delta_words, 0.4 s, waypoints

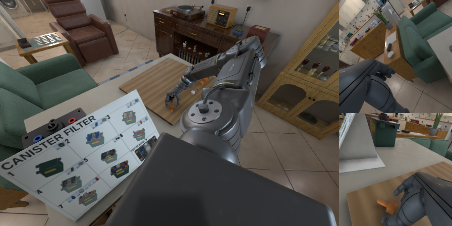R 16 536 478, -3 87 -49, -100 0 6, 27, tips 13 12 104, 13 66 105, 5 36 62, -9 34 56, -18 33 50. L -522 161 -83, 0 100 0, 89 0 -45, 81, tips 13 10 103, 18 -89 104, 3 -90 105, -11 -90 102, -24 -88 86. Base. Head -63 52. Camera 1405, 0 78 62, 100 0 0

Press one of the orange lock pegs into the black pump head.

R left 1 down 1 away 1 tipnear 8t500499500i500500500m500500500r500500500l500500500 B500500500 E501500
